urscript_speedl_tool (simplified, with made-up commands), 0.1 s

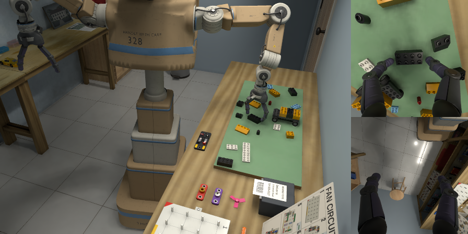R -524 488 1038, 0 100 0, 99 0 -12, 126, tips 0 -74 146, 0 74 147. L 404 842 1238, -1 100 0, -67 -1 74, 72, tips 0 44 146, 0 -44 147. Base. Camera 892, 0 57 82, 100 0 0

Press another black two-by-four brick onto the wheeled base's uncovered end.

right: speedl(in_tool([0.001, 0.003, -0.001, 0.00, 0.00, 0.00]), a=5)
right: rq_move(0)
right: set_thumb([0.000, 0.000, 0.000])
right: set_index([0.000, 0.000, 0.000])
left: speedl(in_tool([-0.002, 0.005, 0.039, 0.05, 0.01, 0.00]), a=5)
left: rq_move(111)
left: set_thumb([0.000, 0.000, 0.000])
left: set_index([0.000, 0.000, 0.000])
set_base([0.000, 0.000, 0.00])
